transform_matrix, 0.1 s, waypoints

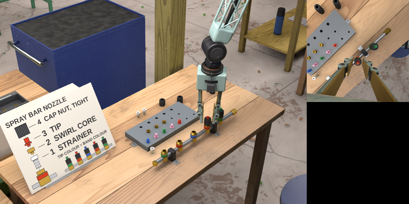R 706 126 109, 0 0 -100, -100 9 0, 39. Base. Camera 890 1667 1248, 3 -82 -57, -100 -4 0
matrix: -0.093 -0.996 -0.003 0.706 -0.996 0.093 -0.002 0.126 0.002 0.003 -1.000 0.109; gripper: 0.039
base: 0.000 0.000 0.000

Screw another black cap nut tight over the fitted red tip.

matrix: 0.397 -0.918 -0.002 0.706 -0.918 -0.397 -0.003 0.126 0.002 0.003 -1.000 0.110
base: 0.000 0.000 0.001
